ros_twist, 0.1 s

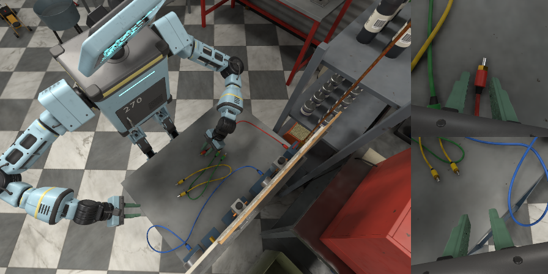R 404 -330 124, 37 54 -76, 82 -57 -1, 29. L 378 101 18, -14 -59 -80, -98 20 2, 30. Base. Camera 717 -178 1096, -33 28 -90, 69 72 -3

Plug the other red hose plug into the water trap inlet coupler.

right_twist: {linear: {x: 0.000, y: 0.000, z: 0.000}, angular: {x: 0.00, y: 0.00, z: 0.00}}
right_gripper: {position: 0.029}
left_twist: {linear: {x: 0.000, y: -0.001, z: 0.007}, angular: {x: 0.00, y: 0.00, z: 0.00}}
left_gripper: {position: 0.000}
cmd_vel: {linear: {x: 0.000, y: 0.000}, angular: {z: 0.00}}
